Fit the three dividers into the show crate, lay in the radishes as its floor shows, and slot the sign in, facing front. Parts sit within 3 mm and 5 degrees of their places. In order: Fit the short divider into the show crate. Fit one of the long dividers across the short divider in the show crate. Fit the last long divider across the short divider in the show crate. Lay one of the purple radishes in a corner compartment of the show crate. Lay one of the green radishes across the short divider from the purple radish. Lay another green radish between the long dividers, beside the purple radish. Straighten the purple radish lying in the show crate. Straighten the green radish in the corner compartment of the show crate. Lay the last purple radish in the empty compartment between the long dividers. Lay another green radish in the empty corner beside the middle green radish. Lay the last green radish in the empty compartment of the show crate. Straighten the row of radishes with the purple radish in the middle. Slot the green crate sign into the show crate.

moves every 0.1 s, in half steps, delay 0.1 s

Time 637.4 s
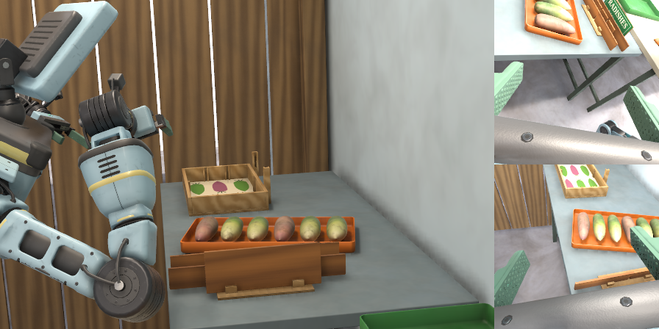C513 R443572619514539591596470498110e446616530 L382593738576543451461470413110e279599729

hold
R506514490489504499500 L499508498
R516534473473508499500 L497522497498500501500
R526550448454516498500 L494532493496498501500
R535562421439524497500 L494538491496498501500
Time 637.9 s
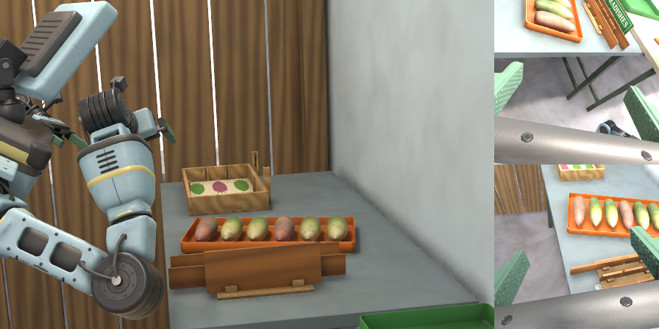C513 R446577615518551584595470499110e446614527 L381596737576543451461469413110e278600728

R538558393431530497500e480406416 L493540489496498499500
R537542372429534498500e461378397 L493544487496498499500
R532510370444538498500e447380406 L492546484494498500500
R524478378463540499500e438398421 L493548481494498500500
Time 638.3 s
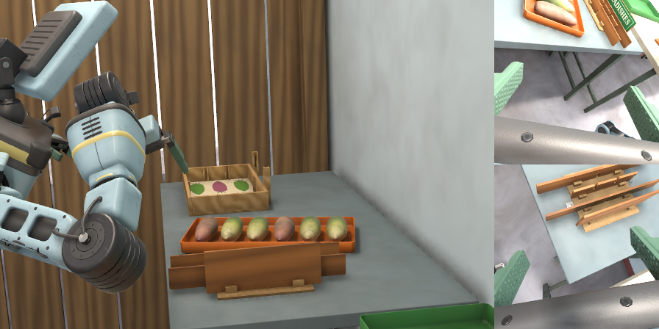C513 R454588591534584543594466493110e442594510 L380605735577540450462466414110e276604722

R514460381477542500500 L492548479494498500500
R504454375487546499460e416444433 L492548477494498500500
R494458375495548497460e409464431 L493548473494498500500
R483466378500548494460e413492442 L492548469494496500500
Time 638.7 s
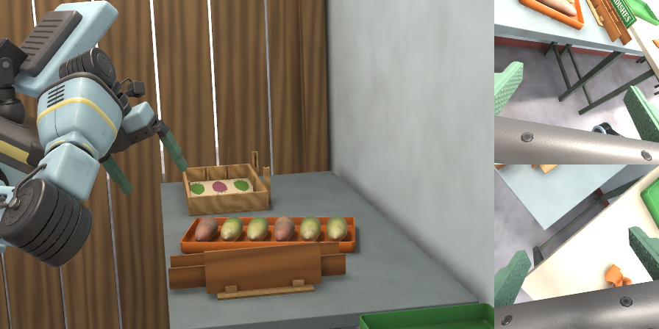C513 R456579563544589516587463468099e426577494 L379616730578537450463462415110e273608715

R493480380500548492460e416510450 L493548467493496498500
R518494378500548494460 L495546466493496498500
R532510378501544502460 L499544463494496500500
R534520375503542510473 L500544461494496500500
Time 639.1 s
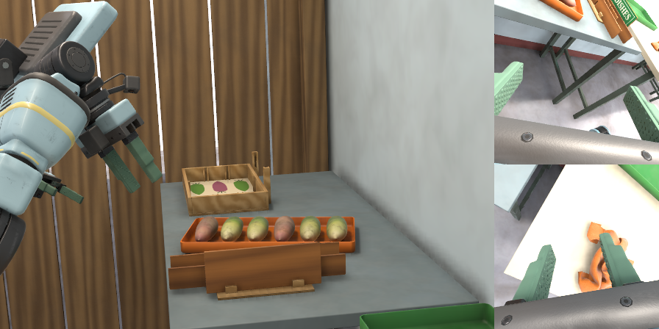C513 R456576536550587499568460439042e407577482 L377626722580533450465458416110e271613705

R536522377509538510500 L500542461493496498500
R542522384518534506500 L500538461493496498500e496508460
R542524384522532498500 L500536459494496500500
R533528382521532494500 L501532458494496500500
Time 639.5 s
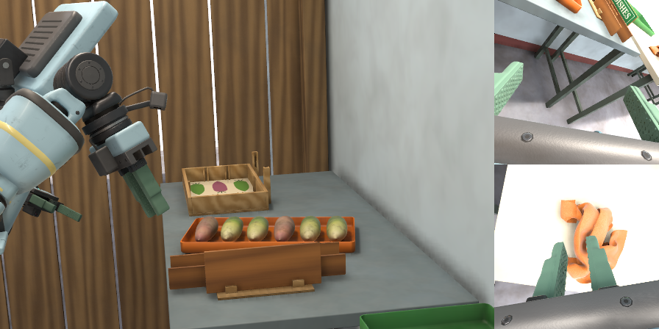C513 R464581509543590495550472418022e392580478 L377635713582529451467454417110e270616696

R516532378519532495500e438508491 L503530458494496500500
R501538378516532498500e443512494 L504528460496496499500
R489544379512530499500 L504526462496494501500
R475550382511530501500 L505526464494494502500
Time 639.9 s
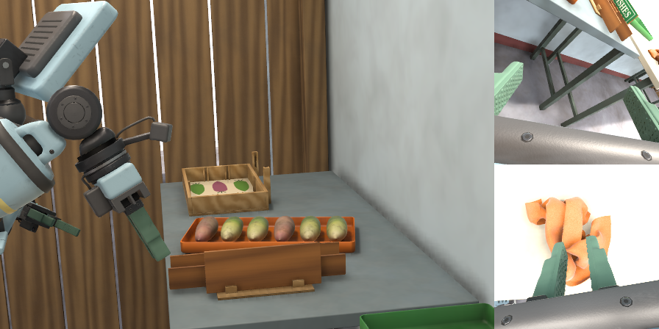C513 R466589482544590497527483405022e378582476 L378641704584526453470451418110e270617686

R462554386511530503500 L502528468494494502500
R455556392511528503500e449508503 L501528473497494503500
R446560398509528504500e453510504 L500528475497494503500
R440564404510526506500e458510505 L500526477497494503500
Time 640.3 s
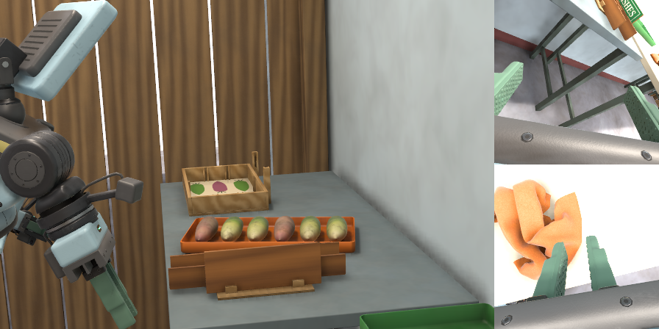C513 R457602457541591495506492401022e366582476 L379647697586526457475448419110e270618678

R436562415510524506500 L500524477497494503500
R441556431507522504500 L500522477497496503500
R447548446505518505500 L501518479497496503500
R454538458503514505500 L501516481497496503500
